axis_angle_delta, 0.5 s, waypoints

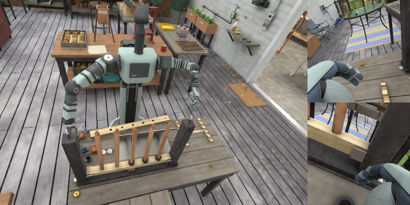R 492 -408 705, 7 46 -89, 99 -16 0, 62, tips 13 2 105, 20 76 105, 5 77 105, -8 33 55. L 302 399 960, 21 -45 -87, -90 -43 0, 53, tips 13 -6 105, 20 -72 105, 5 -72 105, -8 -33 55. Base. Camera 1131 -265 1814, -67 29 -68, 26 95 15

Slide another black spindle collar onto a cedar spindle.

right position: -0.2 -0.4 -2.2; rotation: -0.66 -0.15 -0.73 0.3; gripper: 6.2; thumb: 0.0 -0.1 0.0; index: 0.0 0.0 0.0; middle: 0.0 0.0 0.0; ring: 0.0 0.0 0.0
left position: 0.0 0.1 -0.1; rotation: -0.50 -0.48 -0.72 0.7; gripper: 5.4; thumb: 0.0 0.0 0.0; index: 0.0 0.0 0.0; middle: 0.0 0.0 0.0; ring: 0.0 0.0 -0.1
base: 0.0 -0.1 0.0
